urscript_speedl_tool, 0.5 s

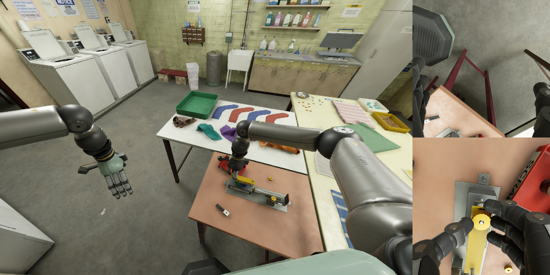R 152 670 418, 0 100 0, 11 0 99, 19, tips 0 -18 144, 23 12 144, 0 18 146, -23 13 145. L -351 523 308, 0 100 1, -41 -1 91, 126, tips 0 76 145, 23 -74 147, 0 -74 147, -23 -74 147. Base. Camera 1656, 0 69 73, 100 0 0

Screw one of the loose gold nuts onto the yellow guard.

speedl(in_tool([-0.003, 0.000, -0.021, 0.00, 0.00, 0.02]), a=5) # right
rq_move(203) # right
set_thumb([0.000, -0.013, 0.003]) # right
set_index([0.000, 0.008, 0.000]) # right
set_middle([0.000, 0.014, 0.002]) # right
set_ring([0.000, 0.010, 0.000]) # right
speedl(in_tool([0.001, 0.000, 0.000, 0.00, 0.00, 0.00]), a=5) # left
rq_move(0) # left
set_thumb([0.000, 0.000, 0.000]) # left
set_index([0.000, 0.000, 0.000]) # left
set_middle([0.000, 0.000, 0.000]) # left
set_ring([0.000, 0.000, 0.000]) # left
set_base([0.000, 0.000, 0.000])
